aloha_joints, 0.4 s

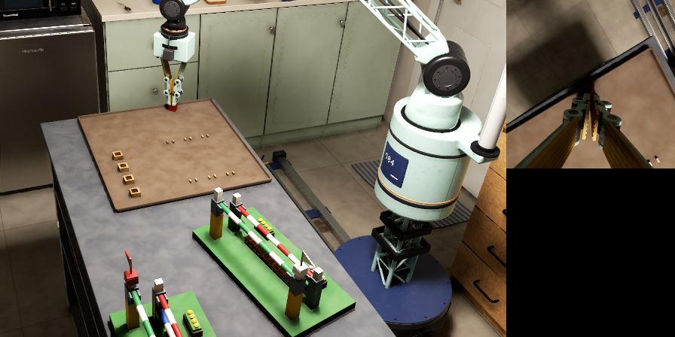R joints 33 48 89 0 43 97, 764 -470 53, 1 -1 -100, -77 64 -1, 2. Torso joints 155. Base. Camera 1380 1344 1122, -38 -72 -58, -91 41 9
[0.570, 0.840, 1.547, -0.001, 0.745, 1.693, 0.01, 0.155, 0.000, 0.000, 0.000]

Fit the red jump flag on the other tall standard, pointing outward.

[0.570, 0.818, 1.540, -0.001, 0.775, 1.693, 0.00, 0.155, 0.000, 0.000, 0.000]
